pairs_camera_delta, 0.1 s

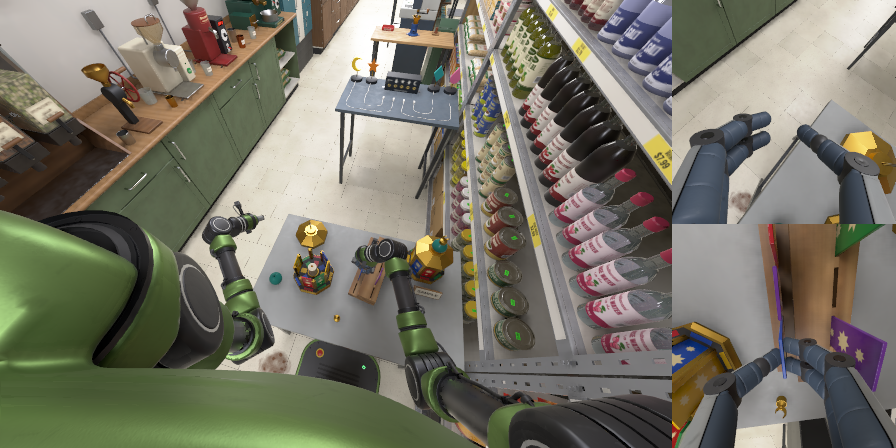R 112 182 930, -3 53 85, 92 35 -19, 0, tips 0 -8 144, 12 5 146, -12 6 146. L -361 -13 954, -20 -7 98, 94 -30 17, 27, tips 0 23 146, 12 -22 147, -12 -21 147. Base. Camera 1006, 0 -54 -84

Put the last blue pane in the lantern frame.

R: position x=-7 y=-19 z=-33 rotation rx=-0.6 ry=-2.6 rz=-5.5 thumb thumb_x=+0 thumb_y=+37 thumb_z=-29 index index_x=+0 index_y=-33 index_z=-23 middle middle_x=+0 middle_y=-32 middle_z=-21 | L: position x=+0 y=+0 z=+0 grip=+1 thumb thumb_x=+0 thumb_y=+0 thumb_z=+0 index index_x=+0 index_y=+0 index_z=+0 middle middle_x=+0 middle_y=+0 middle_z=+0 | base forward=+0 left=+0 turn_left=+0.0
